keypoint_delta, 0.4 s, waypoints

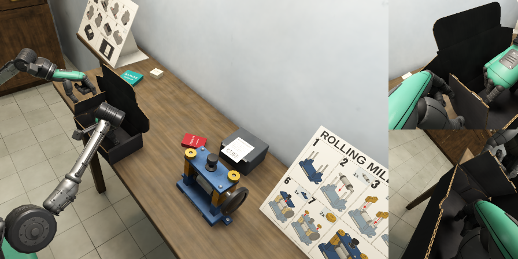R -235 723 694, 16 98 12, -59 0 81, 51, tips 12 2 124, 13 93 126, 6 44 73, -10 41 65, -21 39 59. L -329 642 788, 40 88 -27, -85 24 -47, 21, tips 15 -23 124, 14 -75 126, 6 -43 74, -10 -40 66, -22 -39 59. Base. Camera 1559, 5 69 72, 100 -7 0

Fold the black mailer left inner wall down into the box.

R504519501501500491496502498t503498501i502501500m500500500r500500499l500500500 L508507497499502511497497486t500500500i502507499m500500500r500500500l500500500 B501500500
